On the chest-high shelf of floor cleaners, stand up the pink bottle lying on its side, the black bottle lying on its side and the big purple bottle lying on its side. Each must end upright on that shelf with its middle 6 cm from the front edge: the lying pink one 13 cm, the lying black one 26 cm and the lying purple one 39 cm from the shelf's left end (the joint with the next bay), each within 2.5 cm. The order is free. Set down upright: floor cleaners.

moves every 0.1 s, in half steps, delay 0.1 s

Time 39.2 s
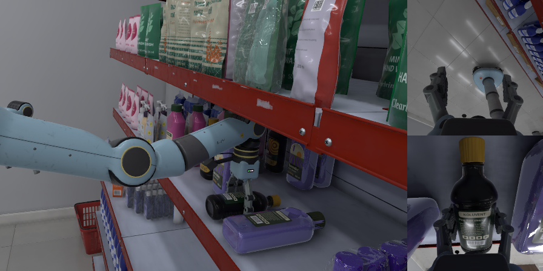C515 R534604457500600500535500406069e471559410 L340628555500600500593500464104e311583482

R487480498513508507500
R482470496522512511500
R474464493528514515500
R465462494533514514500
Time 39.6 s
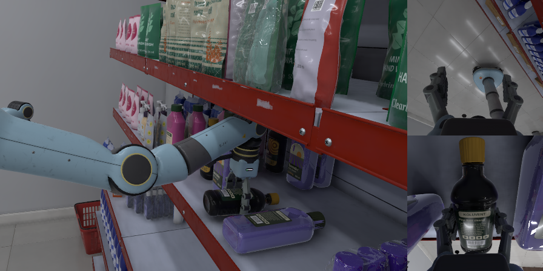C515 R532601457496599510529511405069e472562405 L340628556500600500593500464104e311583482

R459468495535516515500
R451478501539516513500
R445486507539518509500
R440488516538518500500
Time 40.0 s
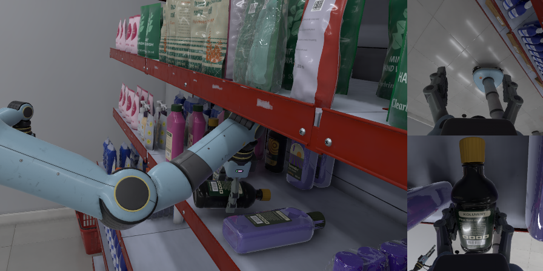C515 R523596457491593535516536408070e475568387 L340628556500600500593500464104e311583482

R441484525537520489500
R442478531527520474500
R445472533519520463500
R453466532512518455500
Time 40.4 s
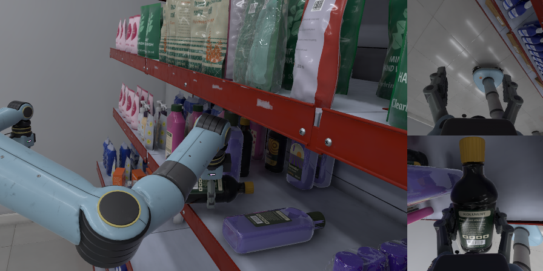C515 R513594462509584554509553416070e476567362 L340628555500600500593500464104e311583482

R463464529509516452500
R471466527507514453500
R475466529510514454500
R478464532511512456500
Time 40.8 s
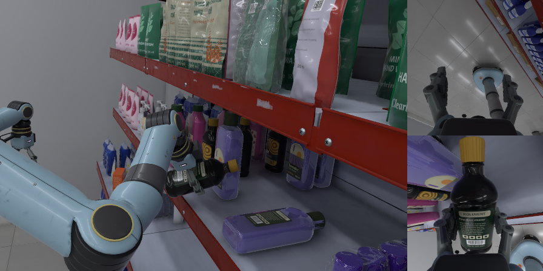C515 R506588468541572556517554418070e473572360 L340628555500600500593500464104e311583482

R480462535511512456500
R482464539508510455500
R483468545505510454500
R487476557500508453500
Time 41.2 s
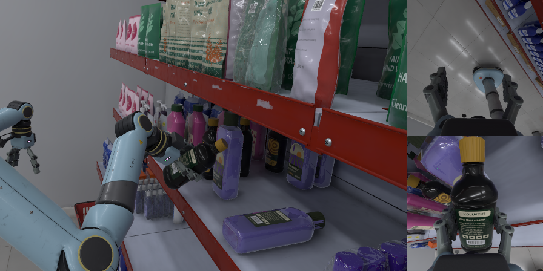C515 R503582475565552556528552419070e461590373 L340628555500600500593500464104e311583482

R493482567496506450500
R494490578490504447500
R494496582485504447500
R491504586481502447500
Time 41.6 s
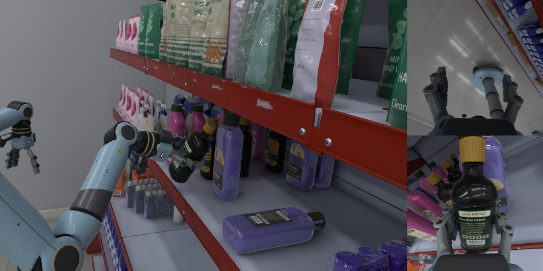C515 R502579489581528551540537416070e439605393 L340628556500600501593500464104e311583482

R489510585480502449500
R487514577479500457500
R485512567481500465500
R489510551484498474500
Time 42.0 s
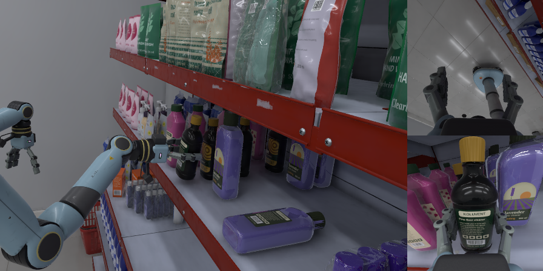C515 R500582506588507547546510412070e422607408 L340628556500600500593500464104e311583482

R492506536488498481500
R494502519
hold
hold
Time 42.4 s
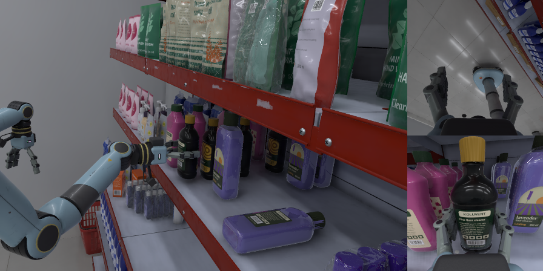C515 R499583512588500547547500412069e419605414 L340628556500600500593500464104e311583482

hold
hold
R499500498
R499504498
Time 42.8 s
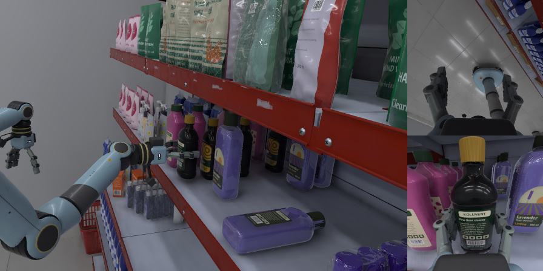C515 R498583512588501547547500412069e419605414 L340628556500600500593500464104e311583482

R499508498
R499508498
R499508498
R499508498
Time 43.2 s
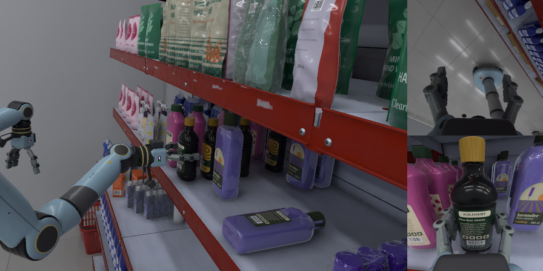C515 R499585512588501547547500412069e419605413 L340628556500600500593500464104e311583482

R499510498
R499498498
hold
R499498498500500500500
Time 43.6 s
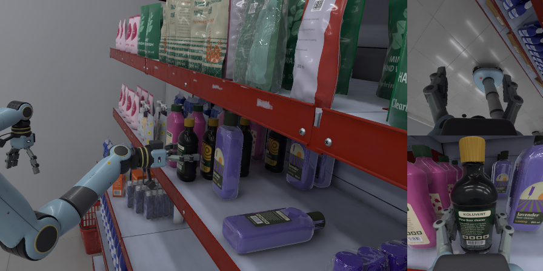C515 R499586512588501547547499412069e419605413 L340628555500600500593500464104e311583482

hold
hold
hold
R499498498500500500533
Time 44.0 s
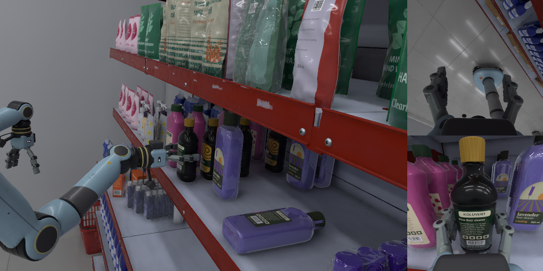C515 R498586512588500547547499412069e419605413 L340628556500600500593500464104e311583482

hold
hold
R500500500
hold
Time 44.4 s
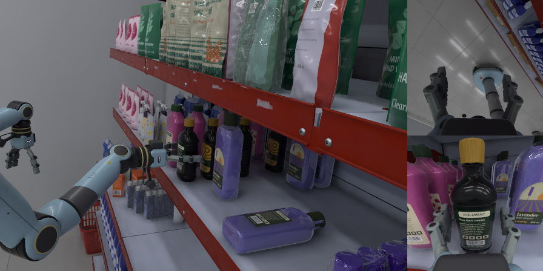C515 R498585512588500547547499412102e419605413 L340628555500600500593500464104e311583482

hold
R496500497
R481500490497498504500
R464504478494496510500
R452506457491494516500
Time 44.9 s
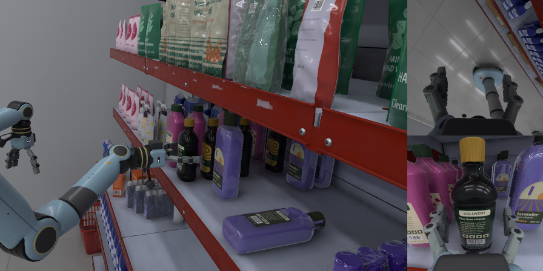C515 R497586511588501548548499412104e418606413 L340628556500600500593500464104e311583482

R454510438484492522500
R480510411477494526500
R513510391473496526500
R546510385471500522500
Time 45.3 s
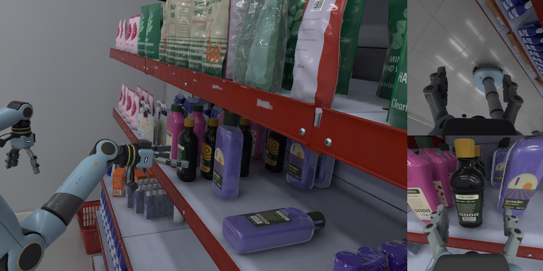C515 R489588500584519551552497415104e415611403 L339628556500600500593500464104e311583482

R565510388473506521500
R581508396472510519500
R589506399472514519500
R595506402472516519500
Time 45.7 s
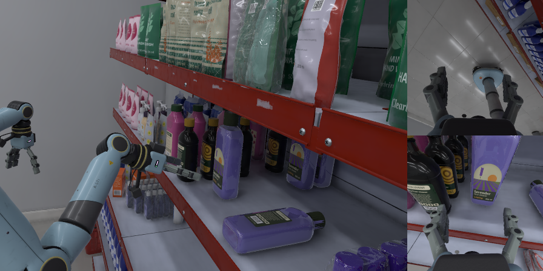C515 R501590478581540544551488415104e438607386 L340628555500600500593500464104e311583482

R596504404475518520500
R594502409476518519500
R593498415478518518500
R581498427482516517500
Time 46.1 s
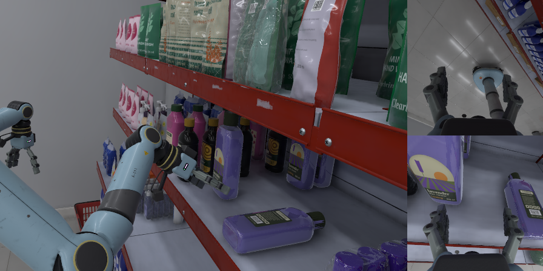C515 R520591459578556526544479413104e461591372 L340628555500600500593500464104e311583482

R565498443487512514500
R539498466491508509500
hold
hold
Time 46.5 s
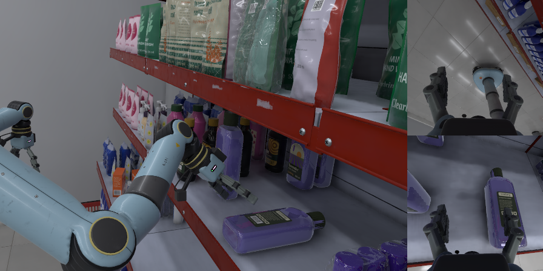C515 R534591447574566513539474411104e470579367 L340628555500600500593500464104e311583482

hold
hold
hold
R500500500
hold
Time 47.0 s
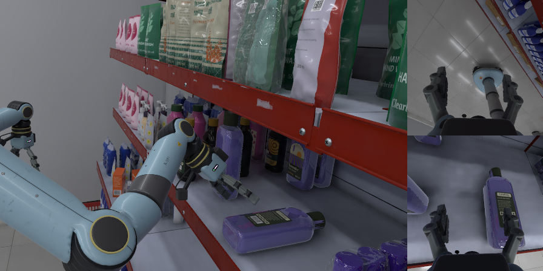C515 R534591447574566512538474411104e470579368 L340628555500600500593500464104e311583482

R498502501
hold
R500500500
hold
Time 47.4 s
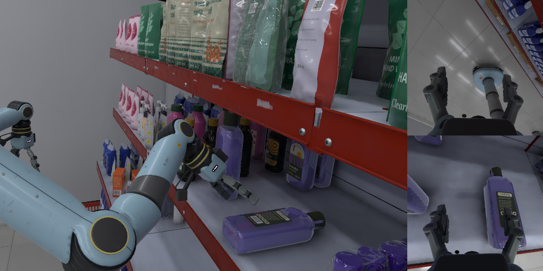C515 R534591447574566512538474411104e469580368 L340628555500600500593500464104e311583482

hold
R518496479502502504500
R541492458504504507500
R565494439507508512500
R574498434510508519500
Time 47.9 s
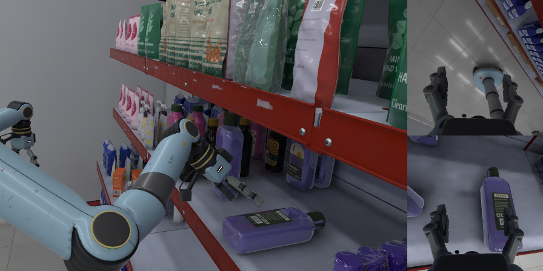C515 R538590443573567512537476411104e472574364 L340628556500600500593500464104e311583482

R578502450517506527500
R575500471519504531500
R563498496504504525500
R542498512487502518500
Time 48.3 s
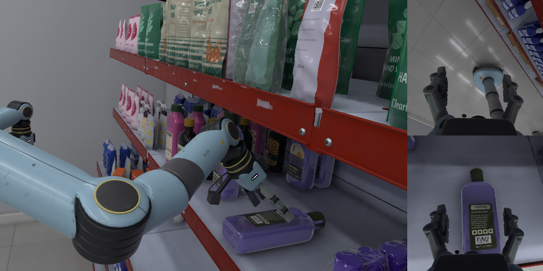C515 R554591433561577516536491407104e478560357 L340628555500600500593500464104e311583482

R511506512477502526500
R487514498477502537500
R472524485482502548500
R467534481489500551500
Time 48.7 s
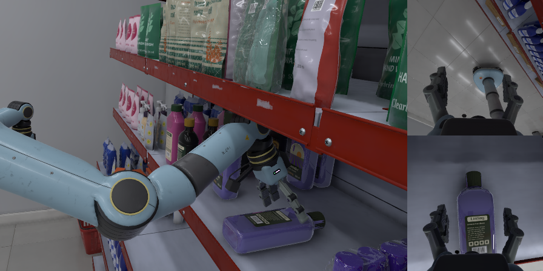C515 R558592434544589506537488408104e477565379 L340628556500600500593500464104e311583482

R466540482494500548500
R467542486496500543500
R471538488498500535500
R477530492500500525460
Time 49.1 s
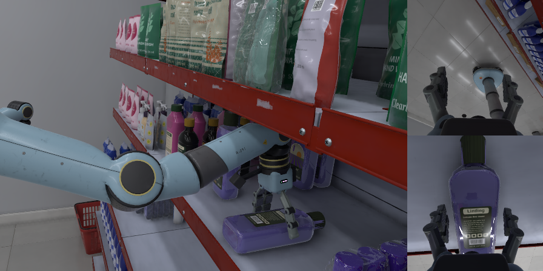C515 R552600430512599501540496408104e478560390 L340628555500600501593500464104e311583482

R487516493499502512460
R495504496500502504460
R499498498500500500460
R498498501500500500490
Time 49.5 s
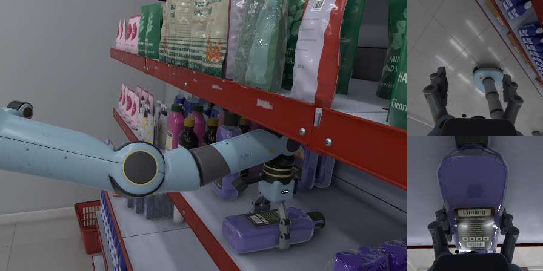C515 R549604429500600501540500408089e478557393 L340628555500600500593500464104e311583482

R500498500500500500490
R500498500500500500490
hold
hold
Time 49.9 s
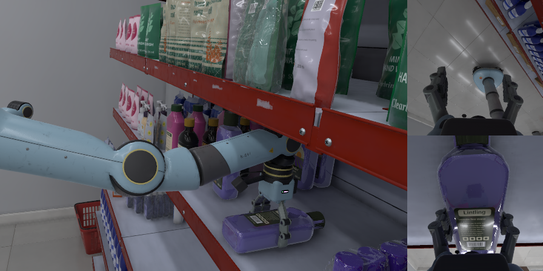C515 R549604429500600500540500408086e478557394 L340628555500600500593500464104e311583482

hold
hold
R498494501495498496500
R498486501490496490500
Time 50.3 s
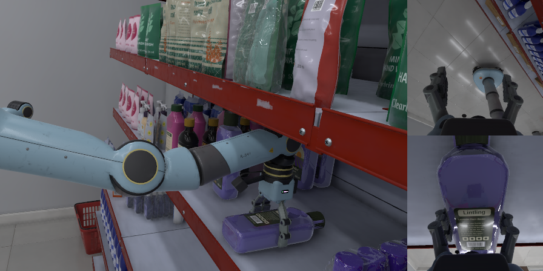C515 R549604429500600500540500408086e478557394 L340628555500600500593500464104e311583482

R497476504482494483500
R497468504476492476500
R495460507472490472500
R493450508469490467500
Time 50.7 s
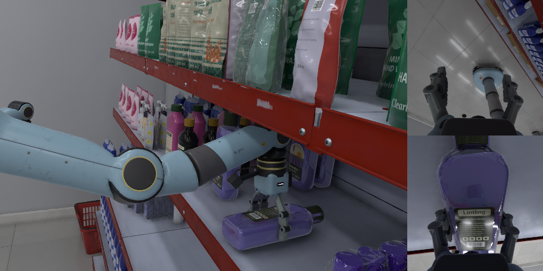C515 R549602430511599489542485411086e476561394 L340628555500600500593500464104e311583482

R492446511470490464500
R492448511470492461500
R490454512474492459500
R488456515477492456500
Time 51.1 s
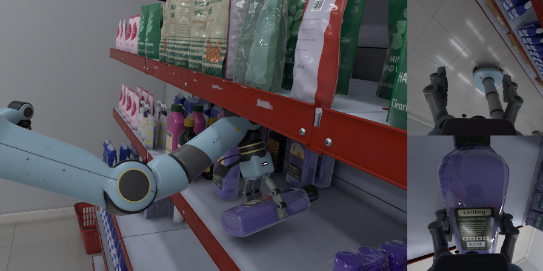C515 R548593432536589471541457420086e472568397 L340628556500600500593500464104e311583482

R483458518484494452500
R478460523491494453500
R471462527502492453500
R465462528512492455500
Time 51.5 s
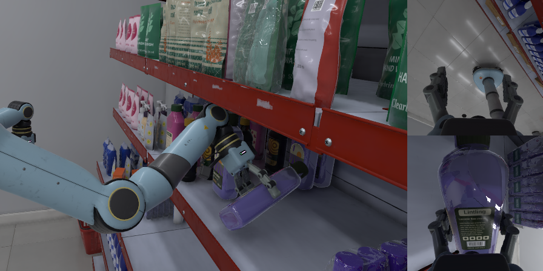C515 R545586436563568464527436428085e467578397 L340628556500600500593500464104e311583482

R460466530522490457500
R457468530530488462500
R453472532534488466500
R452474532536488470500
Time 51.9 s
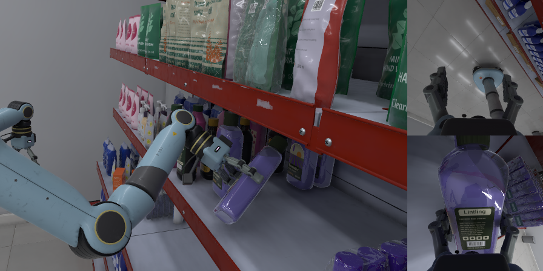C515 R538580442584550477513441420085e462587390 L340628556500600500593500464104e311583482

R452478532537486471500
R452480532538484473500
R451484535541482474500
R451486540539480475500
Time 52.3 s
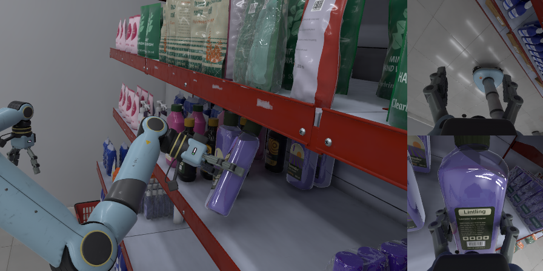C515 R528576449594534497511461409085e457594382 L340628556500600500593500464104e311583482

R450492551538476478500
R452496564536472479500
R456502580534468482500
R462508590528466485500
